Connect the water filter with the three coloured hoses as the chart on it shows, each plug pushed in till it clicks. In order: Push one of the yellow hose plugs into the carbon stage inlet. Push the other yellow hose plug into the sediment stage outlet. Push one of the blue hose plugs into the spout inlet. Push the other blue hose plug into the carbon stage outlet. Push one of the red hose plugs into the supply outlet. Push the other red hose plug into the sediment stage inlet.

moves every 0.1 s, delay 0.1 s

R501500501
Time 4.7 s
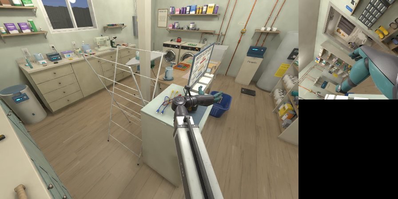C535 R597589399559491580581502441093t515490622i521603619m504605623r487605619l472601598e546601352 E502536

R501498501
R501493501e500493500
R501487501e500486500
R501480501e499479500
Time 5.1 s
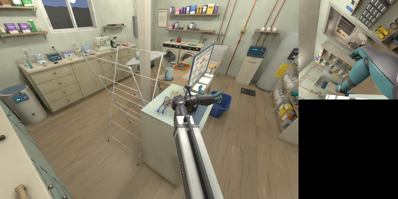C535 R597588399559491580581502441093t515490622i521603619m504605623r487605619l472602598e546601352 E502536

R501475501e500475500
R501475500e500475500
R501477500e500477500
R501477501e500476500
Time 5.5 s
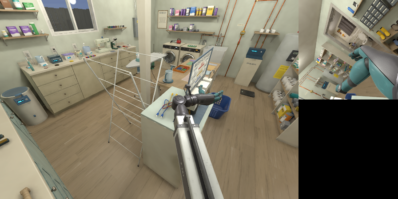C535 R597587399559491580581502441093t515490622i521603619m504605623r487605619l472602598e546601352 E502536

R501478501e500477500
R501478501e500477500
R501476501e500476500
R501477501e500477500
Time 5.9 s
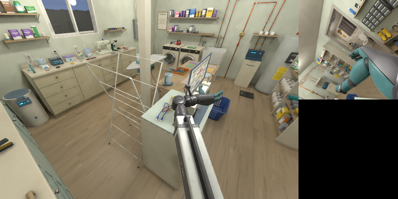C535 R597587399559491580581502441093t515490622i521603619m504605623r487605619l472602598e546601352 E502536

R500479501e500479500
R500482501e500481500
R501483501e500482500
R501486501e500485500
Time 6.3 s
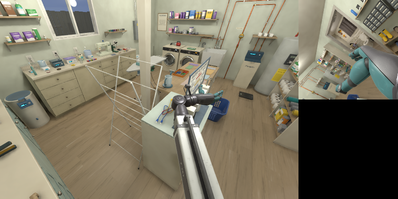C535 R596587399559491580581502441093t515490622i521603619m504605623r487605619l472602598e546601352 E502536

R501493501
hold
hold
R501499501
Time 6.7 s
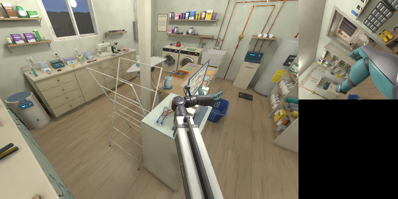C535 R596588399559491580581502441093t515490622i521603619m504605623r487605619l472602598e546601352 E502536

hold
hold
E498511
E494532
E490551
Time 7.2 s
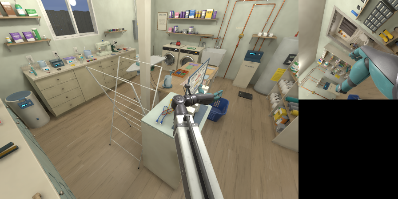C536 R596588400559491580581502441093t515490622i521603619m504605623r487605619l472602598e546600352 E502537

E490553
E493537
hold
hold
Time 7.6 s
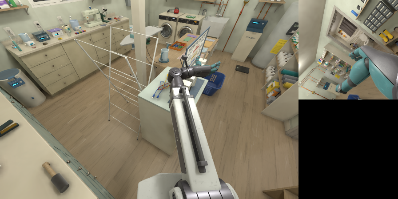C547 R590584405556491583583502444093t515490622i521603619m504605623r487605619l472602598e541597356 E500548

hold
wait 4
Ri499500500m500491501r500497501
Ri497500500m500472498r500478503l501490505
Ri495500500m501447483r501450493l503466506
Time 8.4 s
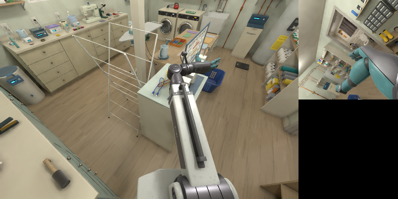C548 R589584406556491583583502444093t515490622i521603619m504603623r487605620l472602598e541596356 E500549

Rm502445468r503435467l507443491
Rm502463468r503454460l508447472
Ri499500500r502478468l506468470
Rm501496491r501495489l503489482
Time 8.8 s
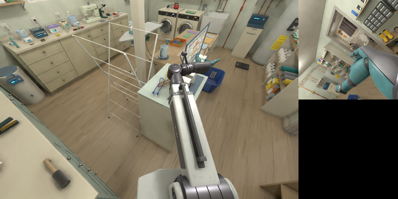C548 R589584406556491583583502444067t515490622i516603619m506541596r490537594l478545593e541596356 E500549

Rm500499497r501499497l502496491
Rr501499498l502498494
R501498502501499500500r500499496
R502492505502497498500
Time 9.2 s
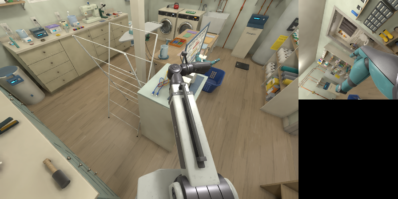C548 R589584406556491583583502444065t515490622i516603619m506537587r491532581l481532572e541596356 E500549

R502485507505495496500r500500498
R502478510507492495500
R501471512509489493500
R499465513510486492500
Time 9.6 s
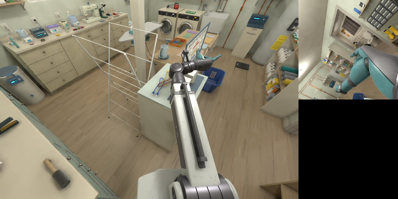C548 R589578408549483586587502451065t515490622i516603619m506537587r491531578l482532570e543594356 E500549

R497461514511484490500
R494458514511481489500
R490456514510478488500
R487458512508476487500
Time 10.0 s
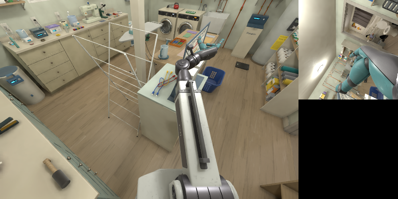C548 R587561414525465590596495471065t515490622i516603619m506537587r491531578l482532570e549589355 E500549

R483461511505474487500
R480466509501473487500
R479474507497472488500
R479484505492473489500
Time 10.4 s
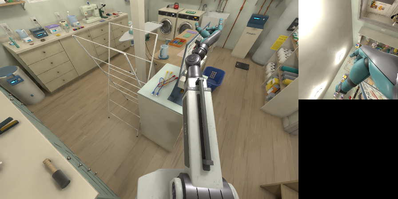C548 R578544419486457589598479506065t515490622i516603619m506537587r491531578l482532570e557582351 E500549

R481495502487475490500
R485504499482477492500
R491514496476480495500
R501526494470486499500
